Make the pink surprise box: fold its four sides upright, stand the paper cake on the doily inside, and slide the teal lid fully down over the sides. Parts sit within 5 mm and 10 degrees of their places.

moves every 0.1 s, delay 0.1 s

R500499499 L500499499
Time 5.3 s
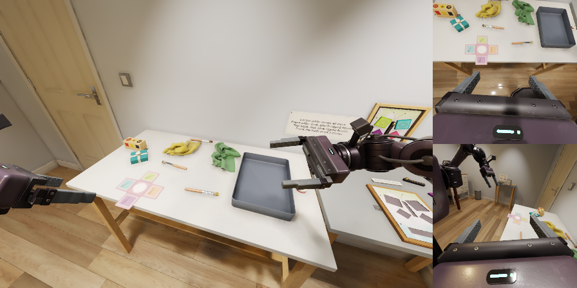C533 R534563323402516507503477597110e620575244 L419570309527579555592495461110e379557212 E517533

B501503504
B505511513
B509523525
B513534537
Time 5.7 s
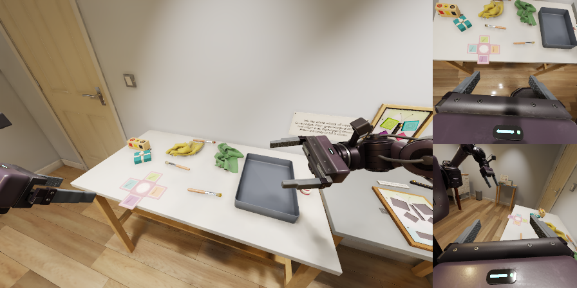C533 R534563324401516507503476597110e618575246 L419570310527579555592496461110e377556213 E517533

B516543548
B518551557
B520556562
B521559565
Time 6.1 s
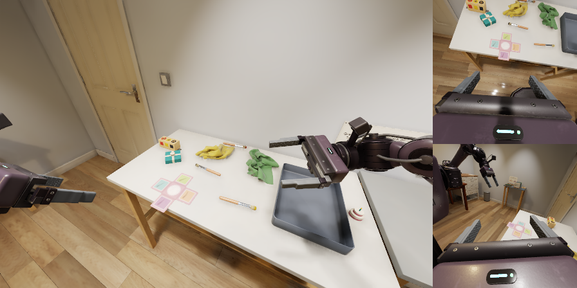C533 R534563323402516507503477597110e619574244 L419570309527579555592495461110e379556212 E517533

B520560567
B520559566
B519555562
B517549556
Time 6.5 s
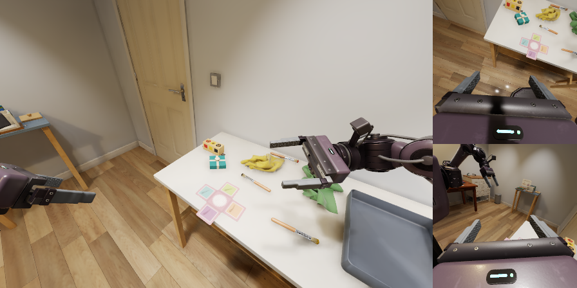C533 R534563323402516506503477597110e623574238 L419570309527579555592495461110e382556212 E517533

B515541547
B512532537
B509522525
B505511512
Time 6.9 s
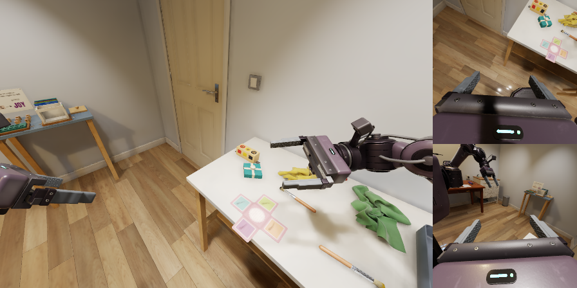C533 R535563322402517506502477597110e622574241 L420570309528579555592495461110e381556211 E517533

hold
hold
hold
hold
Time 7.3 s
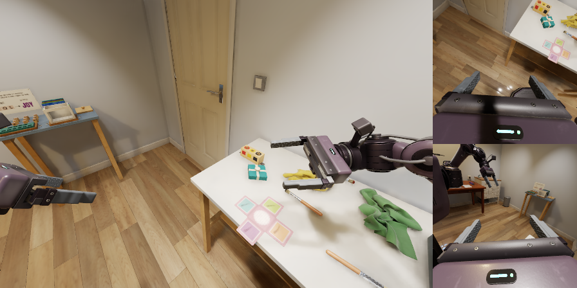C533 R534563323402516507503476597110e619575244 L419570309527579555592496461110e379556212 E517533

hold
hold
hold
hold
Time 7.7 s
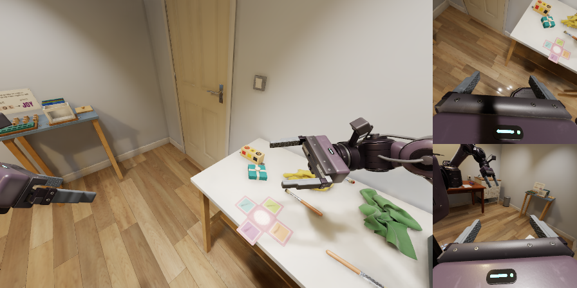C533 R534563323402516507503477597110e620574244 L419570309527579555592495461110e379556212 E517533

E497502
E479512
E450529
E422545
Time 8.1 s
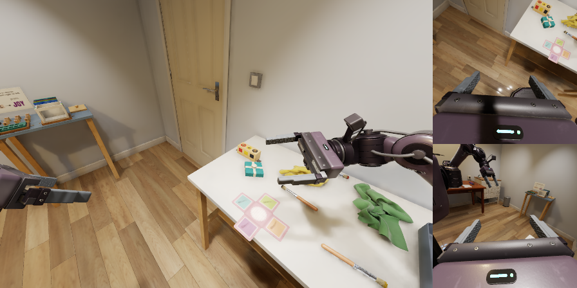C535 R530562325401516502498477597110e619574250 L416570306525579556594495465110e380556207 E514534

E410553
E420547
E448531
hold
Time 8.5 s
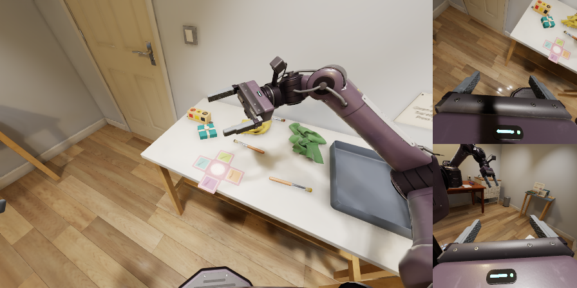C547 R491558332408516465462477590110e602569295 L392565272502579561600495502110e396551167 E493547

hold
hold
hold
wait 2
R502507500499502499474 L503505513501501500474e498491502
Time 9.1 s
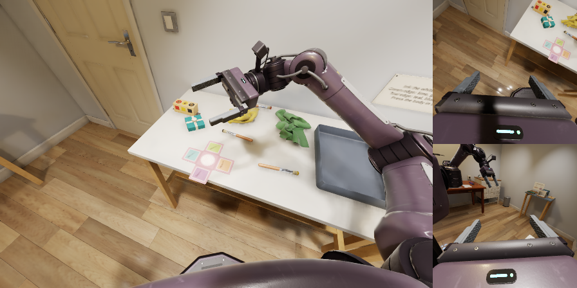C549 R488557332409516462459477588110e600569299 L391564268500579561600495506110e398550164 E491548

R504515501499505497500 L506511529501503500500e489484509
R506523503498508495500 L509516540501504500500e474487521
R507529505497510494500 L510519546502505501500
R507532504497511493500 L510519549503505501500
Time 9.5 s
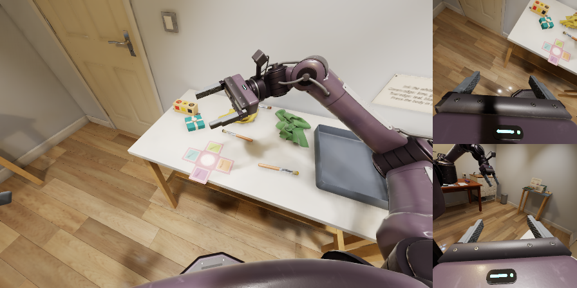C549 R489563333407520469465480591091e602571296 L393569280503579562600495502110e393546168 E491548

R508533503498511493500 L511519548503504500500
R509533503498511493500 L516519546502504500500
R509533504497511493500 L522518545502504501500
R509533504497511493500 L527518543502504501500
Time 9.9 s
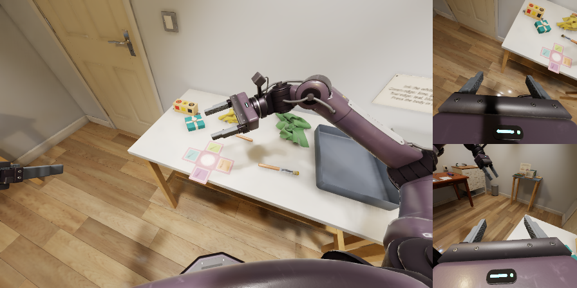C549 R493580335406530485481488597084e610573287 L400579303507577563600496494084e375543192 E491548

R509533504497511494500 L531518541503504500500
R509533503497511494500 L535517538503504500500
R509533503497511493500 L538516535502504500500
R509533504498511493500 L540515533502504500500e494529567
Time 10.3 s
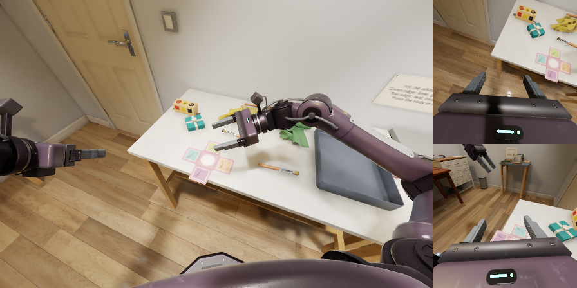C549 R496593337407537498495493600084e613574282 L411586319510575565599496488084e367549211 E491548

R509533504498510493500 L541515531502504501500e501524562
R510532504497511493500 L543514529502505501500e508523560
R509532503497511493500 L545514527502504500500
R509533503497511493500 L545514525502504500500
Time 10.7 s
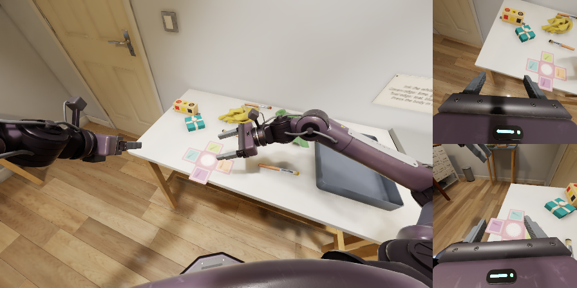C549 R500608339413547511511497599084e615575277 L430594333515574566598497481084e368560239 E491548

R510533503497511493500 L546513525502504500500
R509530503498510494500 L546513524502503500500
R508527503498509494500 L546513523502503500500
R506521502498507495500 L545513523501504500500
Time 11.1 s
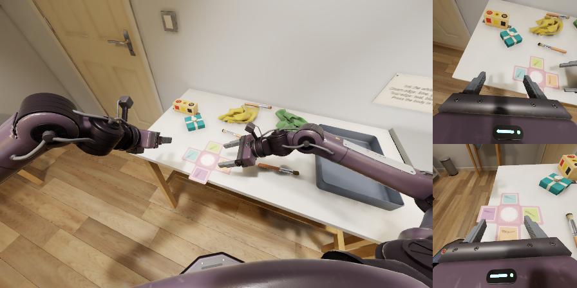C549 R504624341421557523528500596084e616577275 L452601346518572567597498476084e380570265 E491548

R504515501499505497500 L545513524501504500500
R503510500500504498500 L545513524502503500500
R502506499 L545513524502503500500
R501501499500501499500 L545512524502504500500
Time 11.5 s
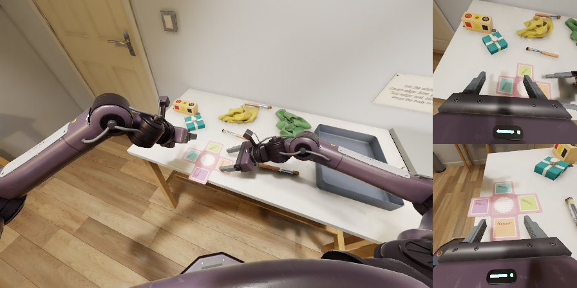C549 R506630341426561528535500594084e615578274 L472607357522571567596499470084e394575280 E491548

L545513524502504500500e536511522
R499499499 L543517524502503500500
L539522522501503500500
L527530518
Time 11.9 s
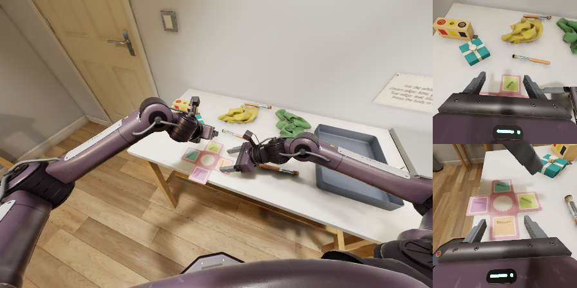C549 R506631341427562528536500593084e615578274 L490613366524570567594500466084e406578287 E491548

L514537514501501499500
L505532509
L501522504
L499511501
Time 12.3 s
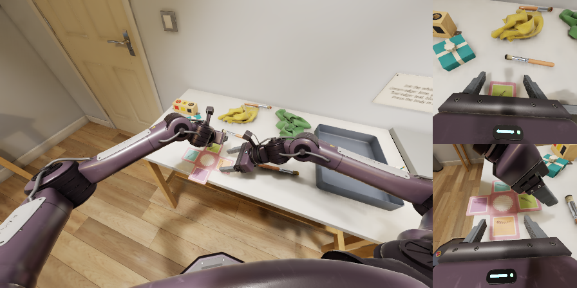C549 R506631341427562528536500593084e615578274 L499629373526570567593500464084e413582288 E491548

hold
hold
hold
hold
hold
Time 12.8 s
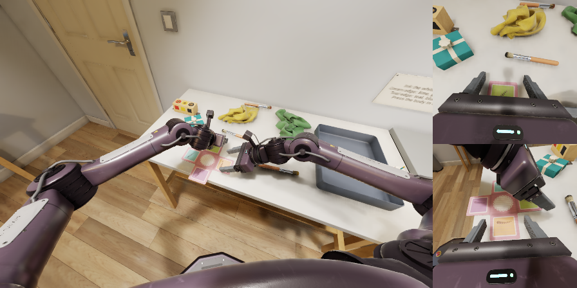C549 R506631341427562528536500593084e615578274 L499631373526570567593500464084e413583288 E491548

hold
hold
hold
R499498498 L498498498
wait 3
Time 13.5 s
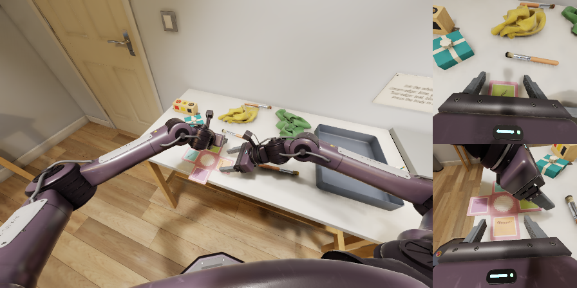C549 R506630341427562528536500593084e615578274 L498630373526570567593500464084e413583288 E491548

R498505497 L499503498499500497500
R498511496 L498507496499500495500
R498514497 L498509496
R499513498 L499509498500500499500
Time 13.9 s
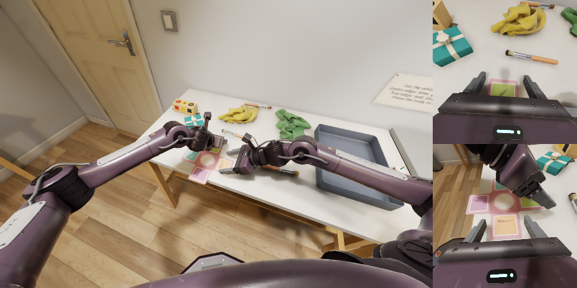C549 R506633340427562528536500593084e615579274 L498633372529569566593496464084e411584287 E491548

R499508499
R500502499
L499500499
R500502499500501500481
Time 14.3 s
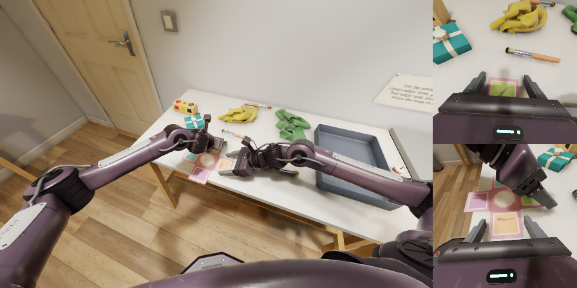C549 R505636340426561528536500593084e614580274 L498635373529569566593495464084e411585287 E491548

hold
hold
hold
hold
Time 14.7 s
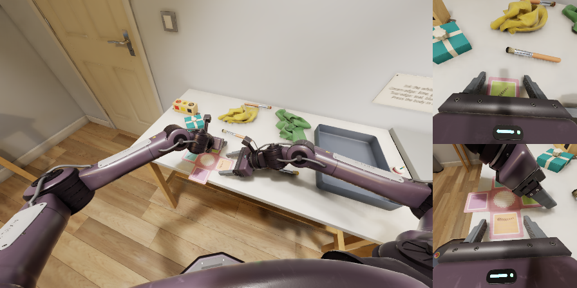C549 R505636340426561529536500593074e615580274 L498635373529569566593495464084e411585287 E491548

hold
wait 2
R499496499499500496500 L499501499
R499491499498500494500 L499502499500500500481
R499491500499500496500 L499502499
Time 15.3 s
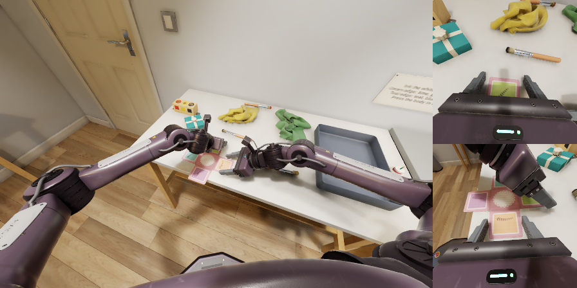C549 R505636340427563528536500593074e614580274 L498635372529569566593495464084e411585286 E491548

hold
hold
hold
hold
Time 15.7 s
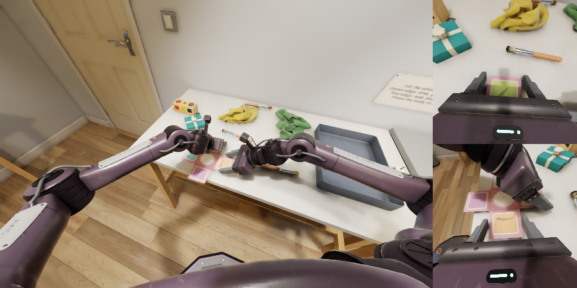C549 R505633340429565528536500593074e614579276 L498636372529569566593495464073e411585286 E491548

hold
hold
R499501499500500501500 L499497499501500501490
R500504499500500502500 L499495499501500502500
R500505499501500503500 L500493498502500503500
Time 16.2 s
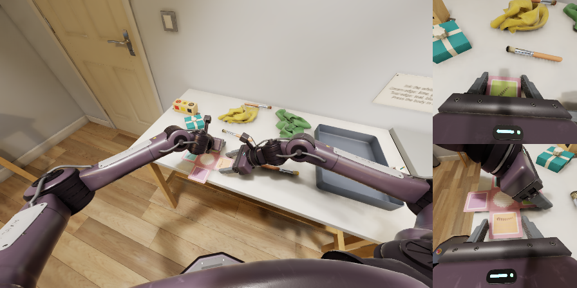C549 R505634340429565528536500593074e614579275 L498635372528569566593496464072e411585286 E491548

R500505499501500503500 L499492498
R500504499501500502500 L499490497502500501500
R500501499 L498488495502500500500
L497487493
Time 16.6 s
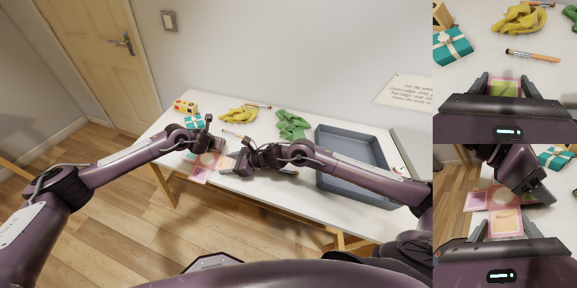C549 R505636340426561528536500593074e614580274 L498631372526568569593500464072e410584287 E491548

L496486491501501500500
L495485487502501499500
R500501501500501499491 L494487483
L493490479501501500500
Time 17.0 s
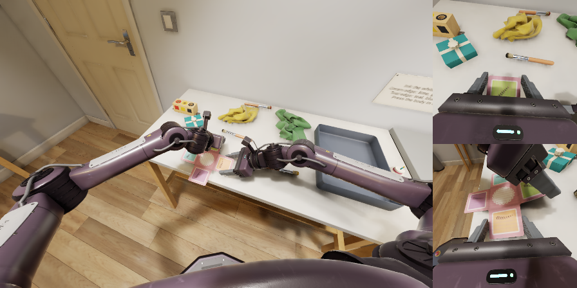C549 R505636340426561527534500594073e614580274 L496625369527564572594500465073e406582285 E491548

L493493476501502500500
L493496474501502500500
L492501473500502500500
L492507473
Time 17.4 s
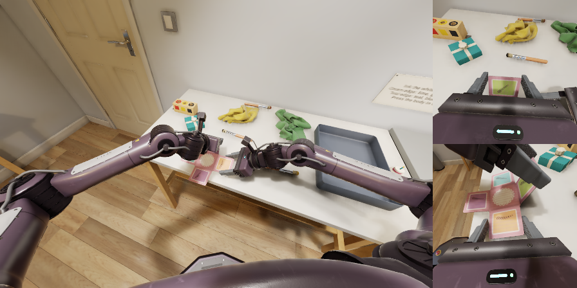C549 R505636340426562527535501594073e614580275 L493619361527561575594501466073e399582281 E491548

L492511474498502500500
L492516476
L493518479
L494519484
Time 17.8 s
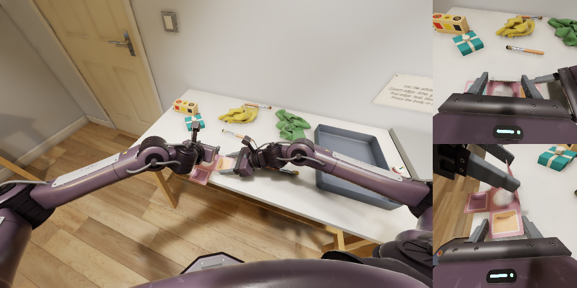C549 R506636341426562527535502594073e614580275 L490622351528561575593501464073e393583276 E491548

L495520487
L496520489
L497519491
L497516494
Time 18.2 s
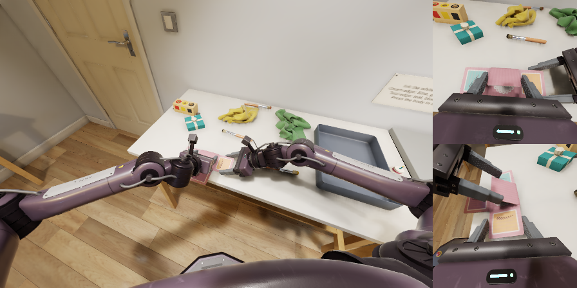C549 R505636340426561528535501594073e615580275 L488629346528561574593501464073e390584272 E491548

L498512495
L498509496
L499507496
L499504496
